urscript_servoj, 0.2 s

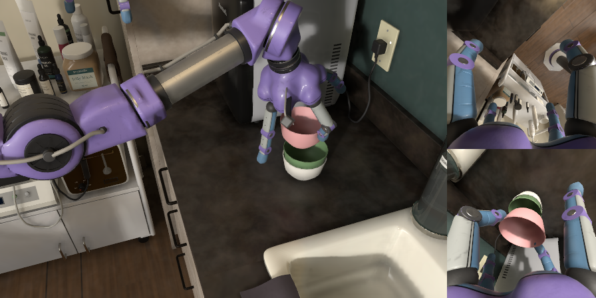R joints 68 18 36 40 -100 -64, 860 -492 163, 37 -5 -93, 17 99 1, 93, tips 0 -56 179, 122 0 175, 0 56 179, -116 0 177. L joints 95 -23 18 122 148 -151, 725 -44 365, 0 0 -100, -42 -91 0, 195, tips 0 110 179, 110 0 179, 0 -110 179, -110 0 179. Camera 272 -867 680, 51 55 -66, 71 -70 -4
servoj([1.1828, 0.3127, 0.6330, 0.6988, -1.7394, -1.1241]) # right
rq_move(134) # right
set_thumb([0.000, -0.056, 0.179]) # right
set_index([0.122, 0.000, 0.175]) # right
set_middle([0.000, 0.056, 0.179]) # right
set_ring([-0.116, 0.000, 0.177]) # right
servoj([1.6638, -0.4076, 0.3111, 2.1312, 2.5822, -2.6295]) # left
rq_move(0) # left
set_thumb([0.000, 0.110, 0.179]) # left
set_index([0.110, 0.000, 0.179]) # left
set_middle([0.000, -0.110, 0.179]) # left
set_ring([-0.110, 0.000, 0.179]) # left

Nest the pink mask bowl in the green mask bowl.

servoj([1.2458, 0.3070, 0.5057, 0.6325, -1.6330, -1.1872]) # right
rq_move(153) # right
set_thumb([0.000, -0.047, 0.177]) # right
set_index([0.129, 0.000, 0.171]) # right
set_middle([0.000, 0.042, 0.176]) # right
servoj([1.6627, -0.4072, 0.3130, 2.1296, 2.5852, -2.6319]) # left
